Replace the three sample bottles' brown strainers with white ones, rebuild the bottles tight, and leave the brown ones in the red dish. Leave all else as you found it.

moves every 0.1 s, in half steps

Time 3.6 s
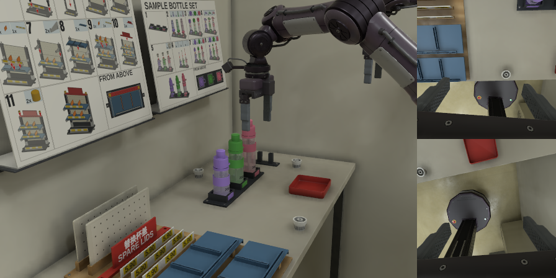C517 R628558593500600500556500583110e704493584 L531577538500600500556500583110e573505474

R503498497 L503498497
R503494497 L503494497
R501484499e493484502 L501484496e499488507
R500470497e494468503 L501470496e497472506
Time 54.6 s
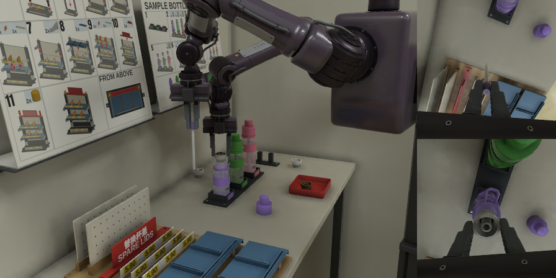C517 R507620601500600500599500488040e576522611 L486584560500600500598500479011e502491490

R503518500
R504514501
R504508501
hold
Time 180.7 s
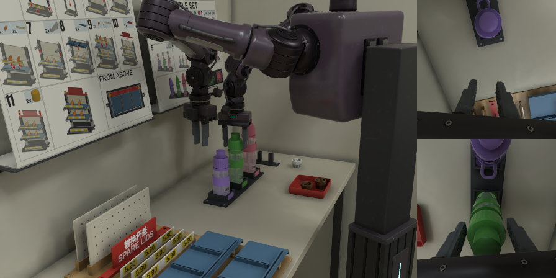C517 R520621627500600500403500524061e582510644 L491604584500600499569500428028e471505520

R504500498500392500500
R503498500501390501500e493486487
R503498500501390501500e497504500
R504498501500390500500e499506501
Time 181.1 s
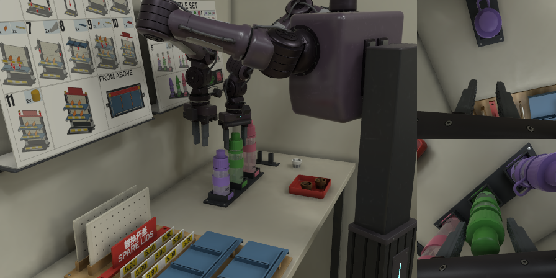C517 R521621627499600500417500444061e581506642 L491604584500600499569500428028e471505520

R504500501500392500500e497502497
R503498500500392500500e496502496
R503498497501398501500e497506500
R501498499501436501500
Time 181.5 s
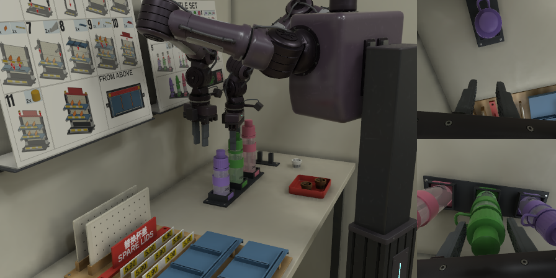C517 R520621627499600500483500402061e581506642 L491604584500600499569500428028e471505519

R503500500500478500500
hold
R506498500500500500500
hold
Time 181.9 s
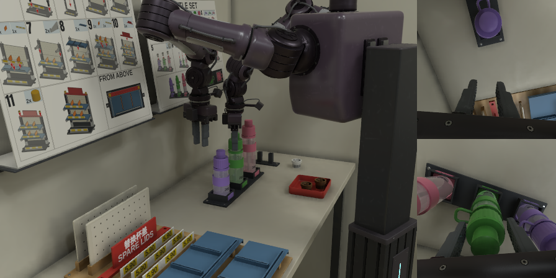C517 R520621627499600500493500400061e581506641 L491604584500600499569500428028e471505519

R503498500
R503500500500500500460
R503500500500500500460
R503498500500500500460
R504498498500500500460
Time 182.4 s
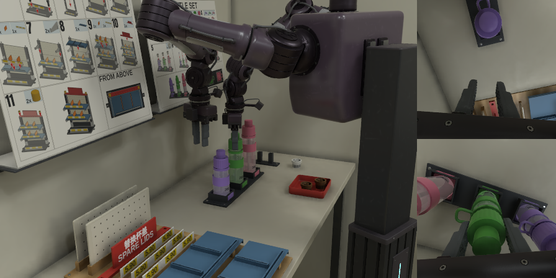C517 R521621627500600500493500400050e580506641 L491604584500600499569500428028e471505519

R504498498500500500490
R504498498500500500490
R503498500500508500490
R503498500499546501500
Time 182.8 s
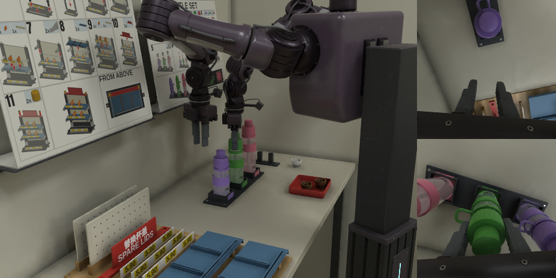C517 R521621627500600500486500401050e580506641 L491604584500600499569500428028e471505519

R503498500499588501500
R503500497499606501500
R503500497499610501500
R503500497499610501500
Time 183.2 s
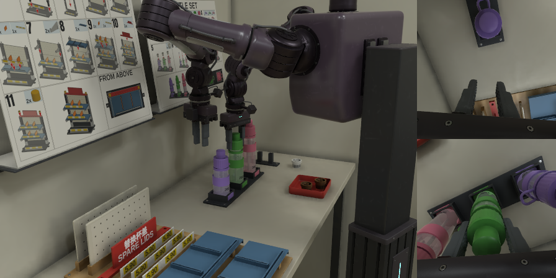C517 R521621627499600501419500441050e583513646 L491604584500600499569500428028e471505519

R501500499499610501500
R501500499499610501500
R501500499499610501500e509530511
R501500499497608503500
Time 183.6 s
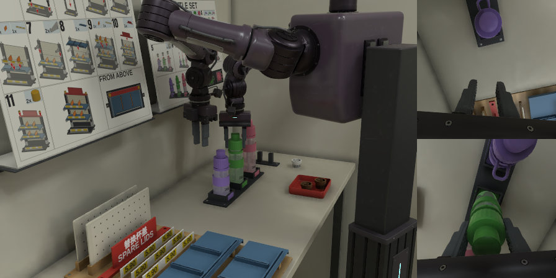C517 R521621627500600501402500520050e584521649 L491604584500600499569500428028e471505519

R503500497497610503500
R503500497497610503500e504514504
R500500497499610501500e499502501
R500500497499608501500e499500501
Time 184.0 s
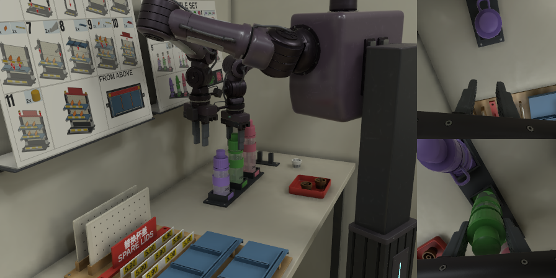C517 R521621627500600501441500580050e585524650 L491604584500600499569500428028e471505519

R500500497499608501500e499502499
R501500499499610504500e503504500
R501500499499610504500e504502504
R501500499497610503500e503506503 Le500490508
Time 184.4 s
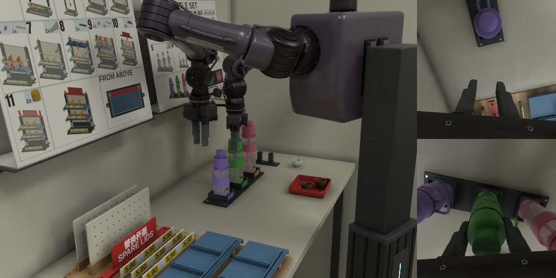C517 R521621627500600501519499598050e585524650 L491604584500600499569500428028e471505519

R501500499499602501500
R501498499500562503500
R501498499500522503500
hold
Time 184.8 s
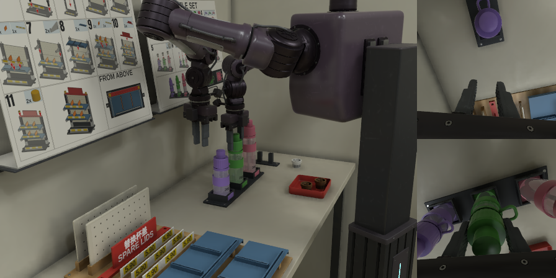C517 R521621627500600500563500577050e586527650 L491604584500600499569500428028e472505520

hold
R503498500500500503511
hold
hold
hold
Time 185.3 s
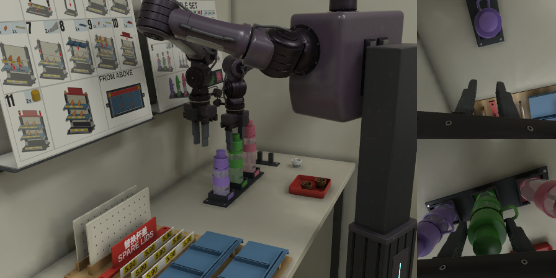C517 R521621627500600500563500577061e586527650 L491604584500600499569500428028e472504520

R503500500500492500500
R503500500500454500500
R503498500500412500500e491474492
R504498498500394500500
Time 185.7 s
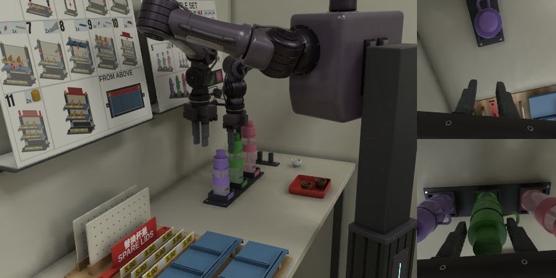C517 R520622627500600500533500594061e585524650 L491604584500600499569500428028e472505519

R504498498500392500500
R504498498500392500500e488470489
R503498500501390501500
R503498500501390501500e488464483
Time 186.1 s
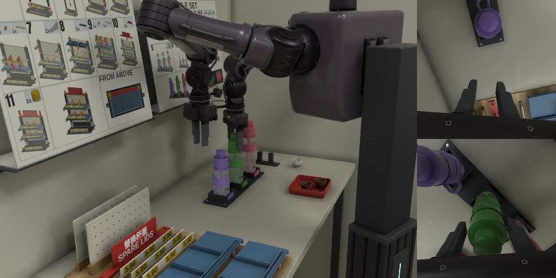C517 R521621627500600500462500593061e584517648 L491604584500600499569500428028e472504520

R504500498500392500500
R503498500500390500500
R503498500501390501500
R503498500501390501500e484468476
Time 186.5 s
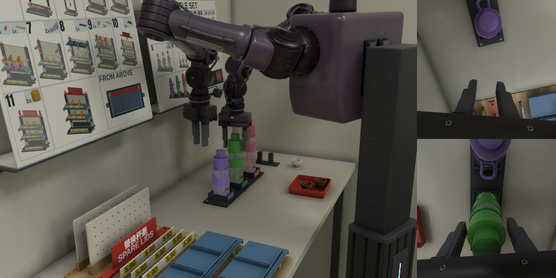C517 R520621627499600500403499524061e582510644 L491604584500600499569500428028e472505519

R506498500501392499500e488480483
R504498498500392500500e494498495
R503500500500390500500e496500496
R501498501501390501500e496500496
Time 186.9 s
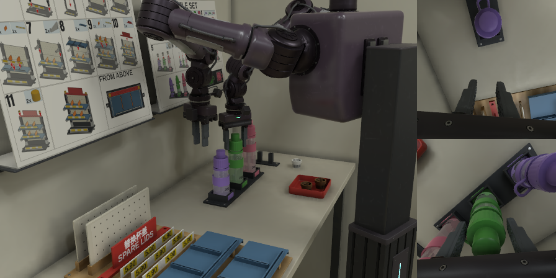C517 R521621627500600500411500454061e580507642 L491604584500600499569500428028e472504520

R503498500501390501500e497500497
R504498498500390500500e499506501
R504500498500392500500e497502497
R503500500500392500500e496502496
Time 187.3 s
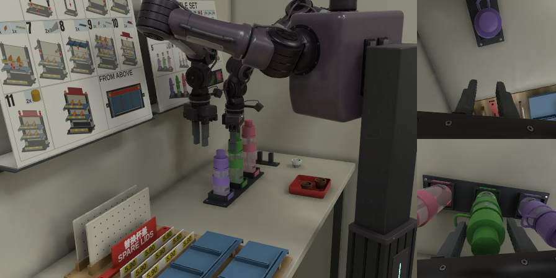C517 R521621627500600500475500403061e580506642 L491604584500600499569500428028e472505520

R503498500501398501500e499508501
R503498500501436501500
R506500500500478500500
R503498500e499508501
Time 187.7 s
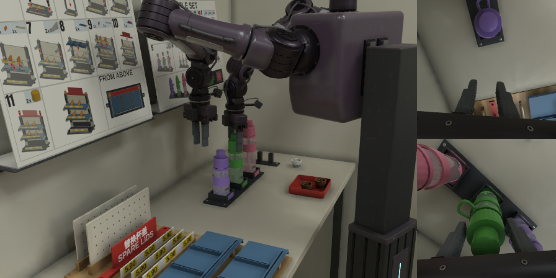C517 R521621627499600500534501406061e581507642 L491604584500600499569500428028e472505520

hold
hold
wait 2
R504498498
R506498500
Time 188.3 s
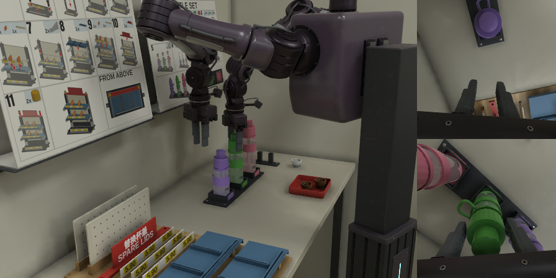C517 R521621627499600500534500406061e581507642 L491604584500600499569500428028e472505520

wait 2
R503498500
hold
R503498500500500500460
R503498500500500500460
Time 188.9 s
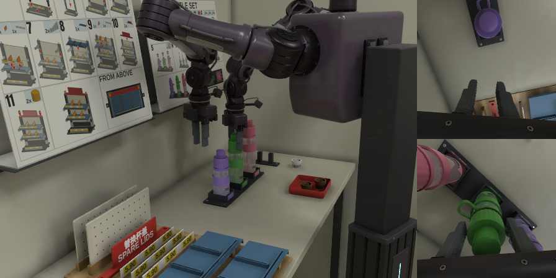C517 R521621627500600500533500406061e581507642 L491604584500600499569500428028e472505520

R503498500500500500460
R504500498500500500460
R504500498500500500490
R504500498500500500490
R503500500500522500490
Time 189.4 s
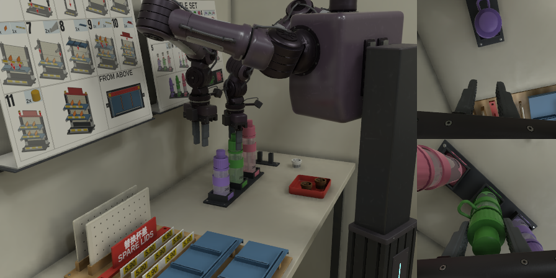C517 R521621627500600500533500406050e581507642 L491604584500600499569500428028e472505520

R504500498500564500500
R503500500499594501500
R503500500499602501500
R501500499499602501500
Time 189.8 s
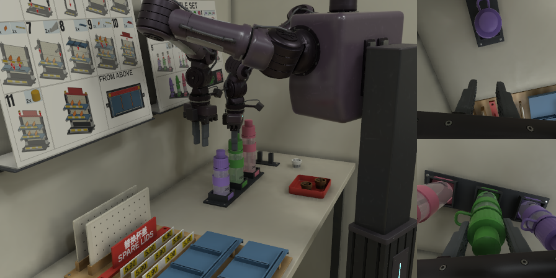C517 R521621627500600500473500404050e583513646 L491604584500600499569500428028e472505520

R501500499499604501500
R501500499499604501500e503532508
R501500499499602501500
R501500499499602501500
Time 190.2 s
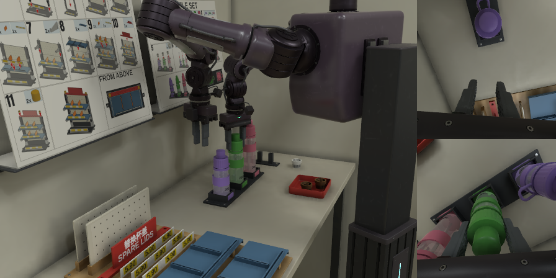C517 R521621627500600500413500450050e584520649 L491604584500600499569500428028e472505520

R501500499499604501500
R503500500499602501500e506528505
R503500500499602501500e501506501
R501500499499604501500
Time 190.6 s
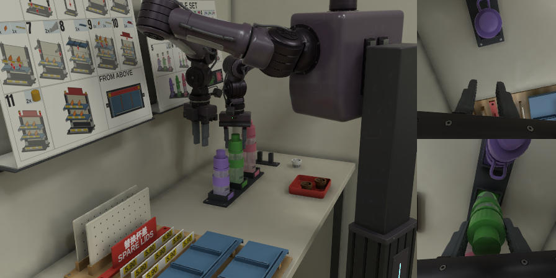C517 R521622627500600500403500526050e586524650 L491604584500600499569500428028e472504520

R501500499500604503500e499502499 Le502502507
R503500500500602503500e500492500
R503500500499602501500e500500500
R501500499499602501500e500506500
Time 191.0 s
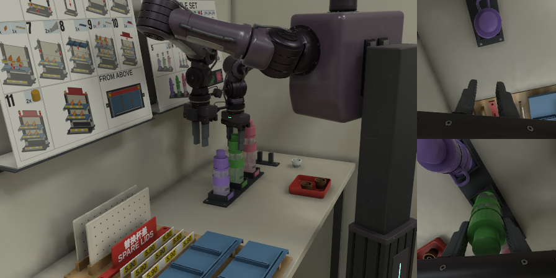C517 R521622627500600500450500587050e586524650 L491604584500600499569500428028e472504520

R501500499499604501500e500506500
R503498500500604503500e500504500 Le500500506
R503498500500604503500e500504500 Le500500506
R504498498500582500500
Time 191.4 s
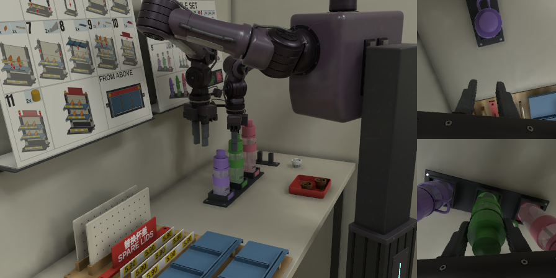C517 R521622627499600500524500597051e586525650 L491604584500600499569500428028e472504520

R504500498499542499500
hold
hold
hold
R503498500499506501514
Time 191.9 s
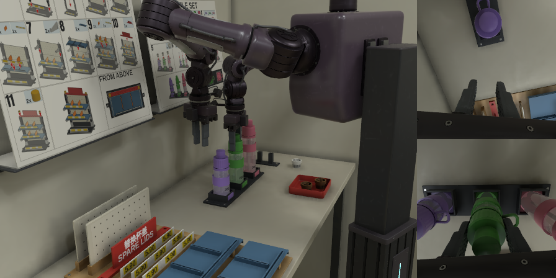C517 R521622627500600500539500592050e586526650 L491604584500600499569500428028e472504520

hold
R503500500500504500500
hold
hold
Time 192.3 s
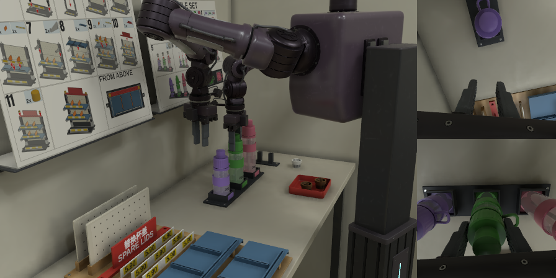C517 R521622627500600500540500591059e586526650 L491604584500600499569500428028e472504520

R504498498
hold
hold
hold
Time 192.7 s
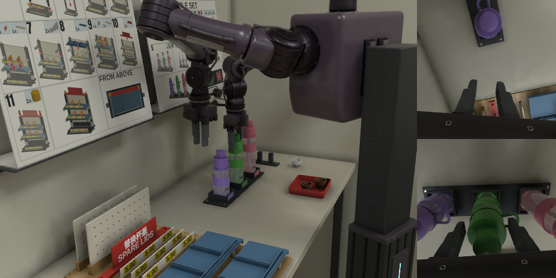C517 R521622627500600500541500591064e586526650 L491604584500600499569500428028e472504520

R503474500
R503450500e501458499
R503438500e501442496
R506434500500502500500e505438494
